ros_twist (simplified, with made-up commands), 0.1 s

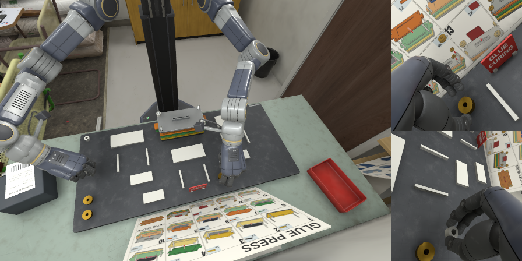R 584 -350 61, 0 0 -100, 39 92 0, 9, tips 16 35 124, 24 60 125, 6 58 125, -10 43 56, -22 41 51. L 698 94 52, 0 0 -100, -98 18 0, 35, tips 15 -22 124, 24 -72 126, 6 -72 126, -10 -40 66, -21 -39 60. Base. Camera 870 -79 654, -51 18 -84, 25 97 5

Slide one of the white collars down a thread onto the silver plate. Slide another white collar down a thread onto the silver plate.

right_twist: {linear: {x: -0.074, y: 0.217, z: 0.091}, angular: {x: 0.00, y: 0.01, z: -0.31}}
right_gripper: {position: 0.000}
right_thumb: {thumb_x: 0.000, thumb_y: 0.000, thumb_z: 0.000}
right_index: {index_x: 0.000, index_y: 0.000, index_z: 0.000}
right_middle: {middle_x: 0.000, middle_y: 0.000, middle_z: 0.000}
right_ring: {ring_x: 0.000, ring_y: 0.000, ring_z: 0.000}
right_little: {little_x: 0.000, little_y: 0.000, little_z: 0.000}
left_twist: {linear: {x: 0.000, y: 0.000, z: 0.000}, angular: {x: 0.00, y: 0.00, z: 0.00}}
left_gripper: {position: 0.035}
left_thumb: {thumb_x: 0.000, thumb_y: 0.000, thumb_z: 0.000}
left_index: {index_x: 0.000, index_y: 0.000, index_z: 0.000}
left_middle: {middle_x: 0.000, middle_y: 0.000, middle_z: 0.000}
left_ring: {ring_x: 0.000, ring_y: 0.000, ring_z: 0.000}
left_little: {little_x: 0.000, little_y: 0.000, little_z: 0.000}
cmd_vel: {linear: {x: 0.000, y: 0.000}, angular: {z: 0.00}}
